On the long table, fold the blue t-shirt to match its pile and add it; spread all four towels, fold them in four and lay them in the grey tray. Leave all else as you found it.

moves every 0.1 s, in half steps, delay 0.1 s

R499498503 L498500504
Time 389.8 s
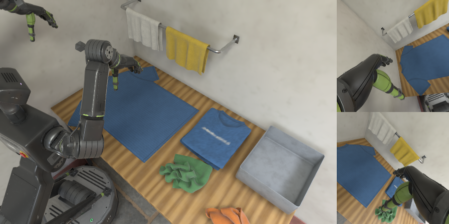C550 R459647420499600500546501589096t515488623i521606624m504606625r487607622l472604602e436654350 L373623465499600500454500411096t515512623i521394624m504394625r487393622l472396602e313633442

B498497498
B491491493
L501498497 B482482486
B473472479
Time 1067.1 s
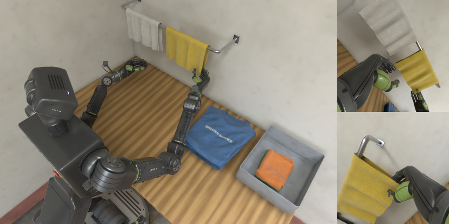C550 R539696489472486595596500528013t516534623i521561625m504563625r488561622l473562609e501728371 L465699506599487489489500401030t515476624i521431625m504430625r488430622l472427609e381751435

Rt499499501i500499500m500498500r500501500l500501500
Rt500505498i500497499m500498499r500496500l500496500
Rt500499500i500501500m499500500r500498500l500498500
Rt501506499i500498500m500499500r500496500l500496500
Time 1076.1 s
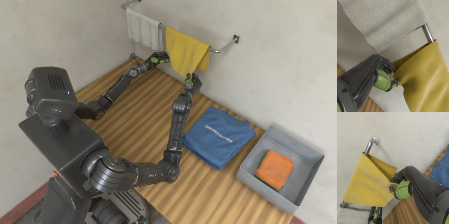C550 R527690473473500596594522527000t514543622i521556625m504555624r487552622l472554609e499733364 L499698521598486489489501401025t515473624i521433626m504434625r488433621l472431609e400734452

hold
hold
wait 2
L491500501500506500500t500502500i500498500m500498500r500498500l500498500
L484506505500512500500t500504500i500496500m500496500r500496500l500496500e451484549
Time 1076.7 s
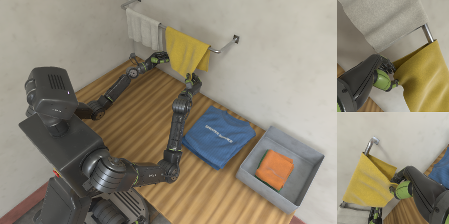C550 R527690473473500596594522527000t514543622i521556625m504555624r487552622l472554609e499733364 L499698521598486486486501401027t515474624i521432626m504433625r488432622l472430609e398734454

L481508508499514498500m500496500e442476557
L480510510499514498500t500505500i500496500m500495500r500496500l500495500e447472551
L481508508500514500500i500497500r500497500e458472542
L481510508499512503500t500504500i500496500m500495500r500496500l500496500e468476531
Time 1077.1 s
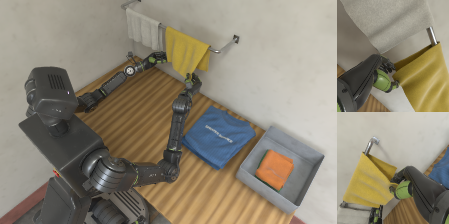C550 R526690473473500596594522527000t514543622i521556625m504555624r487552622l472554609e499734364 L495701523596486476476500403037t515479624i521427626m504427625r488427622l472424610e387729464

L481508508498512501500m500497500r500497500e485484517
L483506507499514498500e501494504
L488500500
hold
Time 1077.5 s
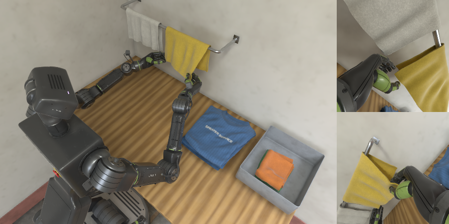C550 R526690473473500596594522527000t514543622i521556625m504555624r487552622l472554609e499734364 L492703524594486470469500405041t515481624i521425626m504425625r488424622l472423610e384727467

hold
hold
hold
hold
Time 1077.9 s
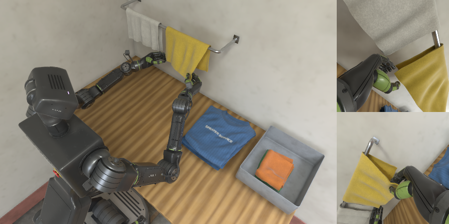C550 R526690473473500596594522527000t514543622i521556625m504555624r487552622l472554609e499733364 L492703524594486470469500405041t515481624i521425626m504425625r488424622l472423610e384727467

L501498494
hold
hold
hold
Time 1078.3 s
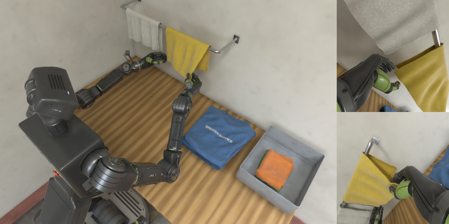C550 R526690473473500596594522527000t514543622i521556625m504555624r487552622l472554609e499733364 L492703524594486470469500405041t515481624i521425626m504425625r488424622l472423610e384727467

L499496498
hold
hold
L505494492
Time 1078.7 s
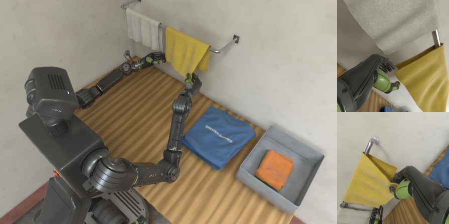C550 R526690473473500596594522527000t514543622i521556625m504555624r487552622l472554609e499733364 L492703524594486470469500405041t515481624i521425626m504425625r488424622l472423610e384727467

L510490489
L514488488501502502500
L512488490
L511490488
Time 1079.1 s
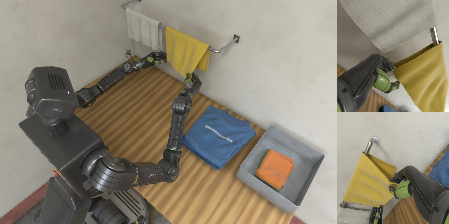C550 R526690473473500596594522527000t514543622i521556625m504555624r487552622l472554609e499733364 L496701522594486469468500405041t515481624i521425626m504425625r488424622l472423610e386726467

L510490486
L510488486
L508488487
L508488487
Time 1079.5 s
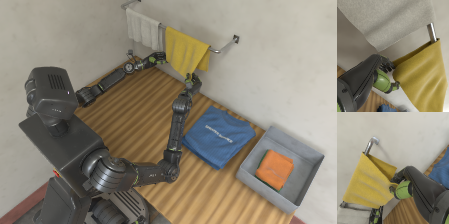C550 R526690473473500596594522527000t514543622i521556625m504555624r487552622l472554609e499734364 L498699520594486469468500405041t515481624i521425626m504425625r488424622l472423610e386725468

L508488487
L505492490
hold
hold
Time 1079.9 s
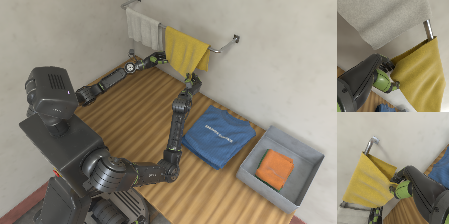C550 R526690473473500596594522527000t514543622i521556625m504555624r487552622l472554609e499734364 L499698519594486469468500405041t515481624i521425626m504425625r488424622l472423610e386724468

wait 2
Lt500503500i500497500m500498500r500497500l500497500
L501498497t500505500i500495500m500495500r500495500l500495500
hold
L499498498t500505500i500495500m500495500r500495500l500495500
L499498498t500504500
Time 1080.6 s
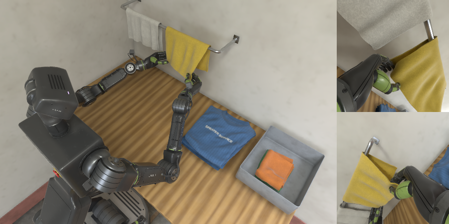C550 R526690473473500596594522527000t514543622i521556625m504555624r487552622l472554609e499733364 L499699519594486469468500405051t515486624i521420626m504420625r487419622l472417610e387724468

Lt500505500i500495500m500495500r500495500l500495500
L499498498
L499498498t500505500i500496500m500495500r500496500l500497500
L501498497i500497500r500497500l500498499
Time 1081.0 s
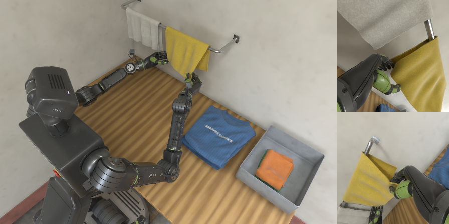C550 R526690473473500596594522527000t514543622i521556625m504555624r487552622l472554609e499733364 L499699519594486469468500405060t515490624i521415626m504415625r487415622l472412610e387725468

hold
hold
hold
L496504501t500499500i500501500m500501500r500501500l500498499
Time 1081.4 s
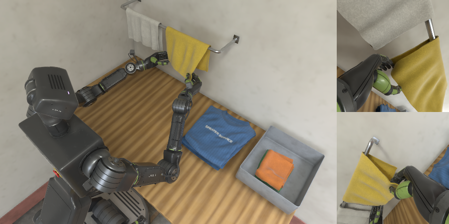C550 R526690473473500596594522527000t514543622i521556625m504555624r487552622l472554609e499733364 L500699519594486469468500405065t515493624i521413626m504413625r487412622l473414610e387725468

L492510503501498497500t500498500i500499500m501500500r500503500l500500499
L492516503t500493500i500502500m500501500r500505500l499502499
L494514502500500500500t500497500i500503500m500503500r500502500l499499499
L496514501t500494500m500502500r500503500l499501499
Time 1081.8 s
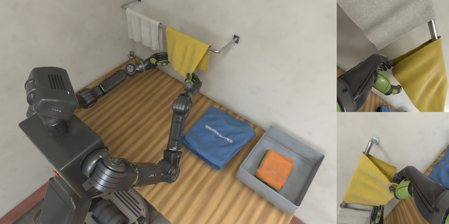C550 R526690473473500596594522527000t514543622i521556625m504555624r487552622l472554609e499734364 L498702520594486469469500405060t515489624i521414626m504414625r487416622l473416610e388727466

L497514499t500499500i500503500m500504500r500501500l500499499
L498516497t500494500m500501500r500504500l500503500
L499514496t500499500i500504500m500504500r500502500l500501500
L501514494t500494500i500503500m500501500r500504500l500503500
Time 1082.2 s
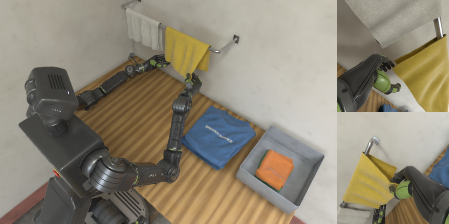C550 R526690473473500596594522527000t514543622i521556625m504555624r487552622l472554609e499733364 L498706520594486469469500405053t515485624i521418626m504417625r487419622l472417609e389729464

L504514495t500502500m500503500r500501500l500499500
Lr500499500l500499500
L499500496r500499500
Lr500499500
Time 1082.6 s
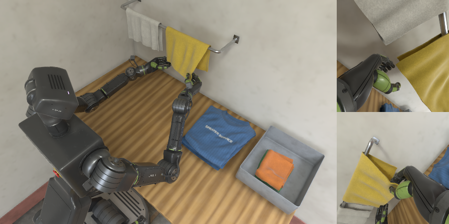C550 R526690473473500596594522527000t514543622i521556625m504555624r487552622l472554609e499733364 L499709520594486469469500405051t515486624i521420626m504419625r487420622l472417609e390730462

L498498497
hold
hold
hold
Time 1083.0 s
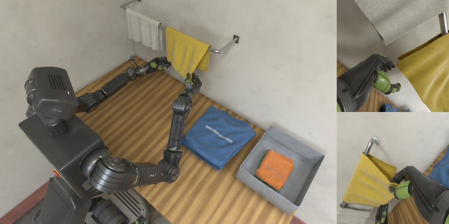C550 R526690473473500596594522527000t514543622i521556625m504555624r487552622l472554609e499733364 L499709520594486469469500405052t515487624i521420626m504420625r487419622l472417609e390730462

hold
L498488497
L498480497
L498478497
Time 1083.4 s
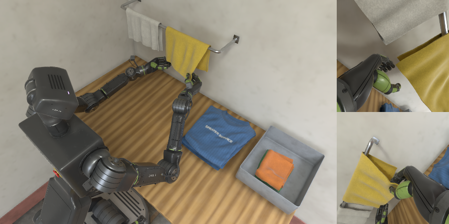C550 R526690473473500596594522527000t514543622i521556625m504555624r487552622l472554609e499733364 L499708520594486469469500405052t515487624i521420626m504420625r487419622l472417609e390729463

L498478497
L498478497
L498478497
L498478497
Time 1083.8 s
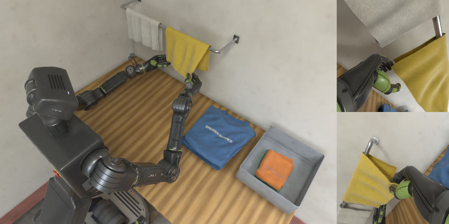C550 R526690473473500596594522527000t514543622i521556625m504555624r487552622l472554609e499733364 L499703520594486469469500405052t515487624i521420626m504420625r487419622l472417609e388727465

L498478497
L498478497e493484514
L498478497e493484514
hold
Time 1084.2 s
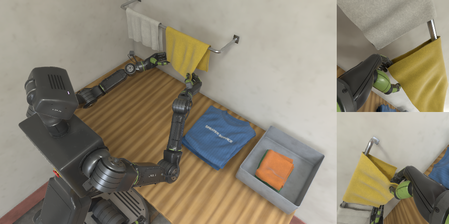C550 R526690473473500596594522527000t514543622i521556625m504555624r487552622l472554609e499733364 L499699520594486469469500405052t515487624i521420626m504420625r487419622l472417609e386724468

L498494497
hold
hold
hold
